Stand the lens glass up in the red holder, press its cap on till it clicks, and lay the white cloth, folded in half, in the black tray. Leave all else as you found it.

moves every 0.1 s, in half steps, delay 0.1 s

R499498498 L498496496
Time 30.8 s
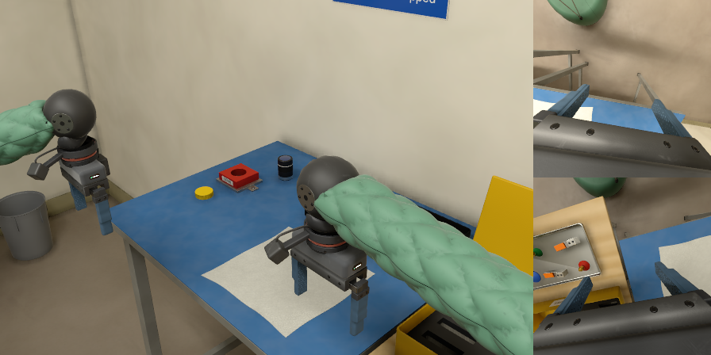C528 R521645414500600500436500577110e587604307 L413638474500600500436500577110e294623462

B500501499
L501496497 B501505497
R500496496 B502511494
B502516492
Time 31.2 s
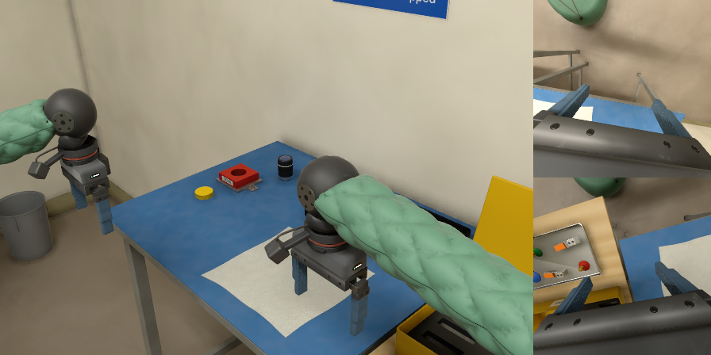C528 R521645414500600500436500577110e586604308 L413638475500600500436500577110e294623463

B503521489
B504527486
B505532483
B506535481
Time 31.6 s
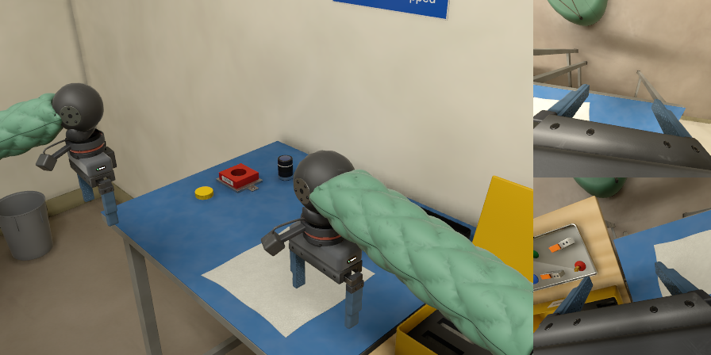C528 R519645419500600500439500579110e582604310 L414638483500600500439500579110e295623474

B507540478
R499498498 B508544476
B508548474
B508549474
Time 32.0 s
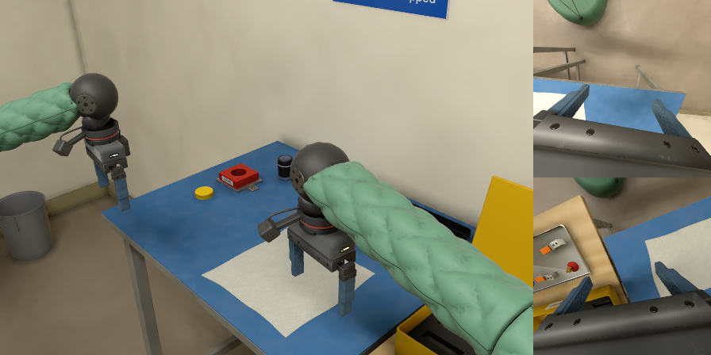C528 R518645426500600500444500583110e574604313 L418638498500600500444500583110e298623495

B509553472
B510553471
B510555470
B510557469
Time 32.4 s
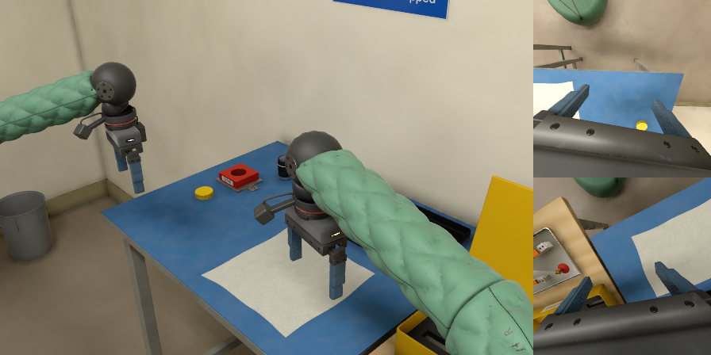C528 R517645436500600500451500587110e564604318 L423638516500600500451500587110e303623522

R499498498 B510556470
B510555470
B509554471
B509553471
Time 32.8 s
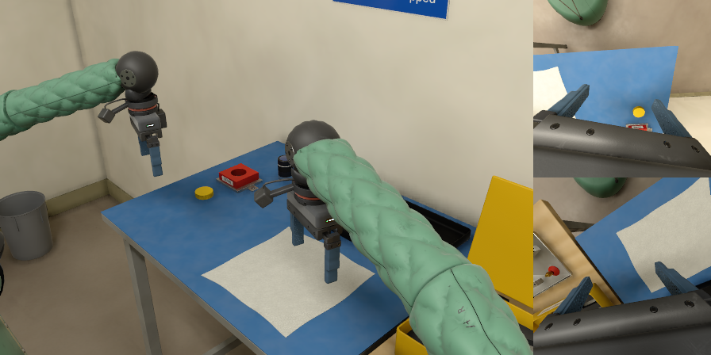C528 R517645447500600500459500591110e553604325 L431638535500600500459500591110e312623552

B509552472
B509550473
B508547475
B507544476
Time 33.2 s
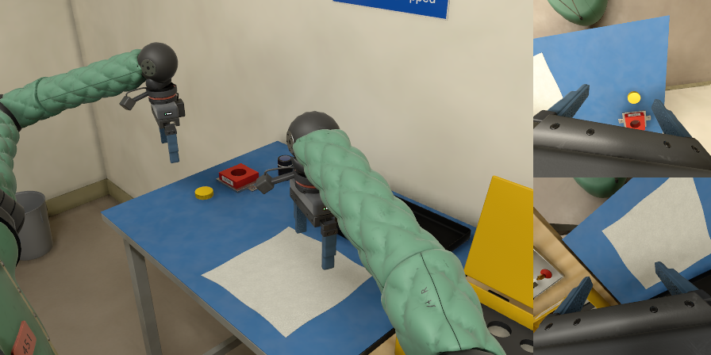C528 R518645456500600500467500594110e544604332 L439638551500600500467500594110e322623578

B507539478
B506535481
B505531484
B504526486
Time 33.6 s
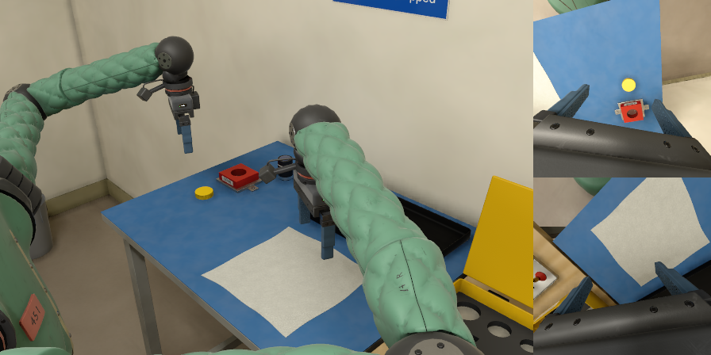C528 R519645463500600500473500596110e537604338 L446638562500600500473500596110e332623598

B504521488
B502515492
L498496496 B501510495
hold
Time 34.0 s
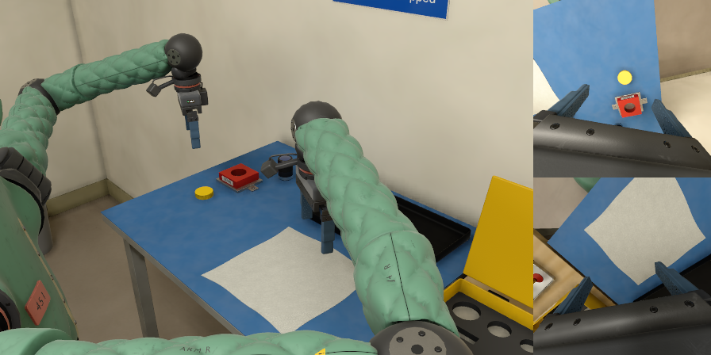C528 R520645467500600500475500597110e534604341 L450638568500600500475500597110e337623608

hold
hold
hold
hold
